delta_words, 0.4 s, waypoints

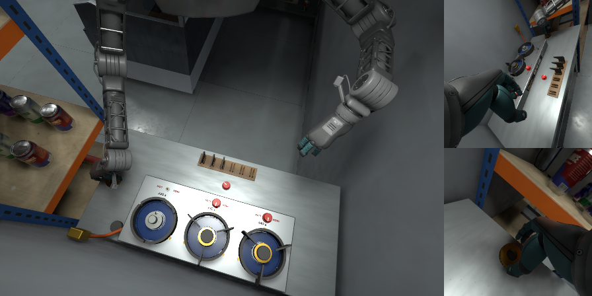R -420 881 253, 0 100 -1, -100 0 10, 64, tips 15 8 124, 23 86 125, 6 87 125, -10 40 66. L 298 604 284, 8 100 -2, 81 -5 59, 36, tips 15 -22 124, 24 -72 126, 7 -72 126, -10 -40 66. Base. Camera 917, 4 91 41, 100 -4 0

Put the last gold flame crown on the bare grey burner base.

R right 3 down 19 tipaway 0 close 13t500506500i500492500m500492500r500500500 L right 0 close 1t500501500i500500500m500500500r500500500 B500500500
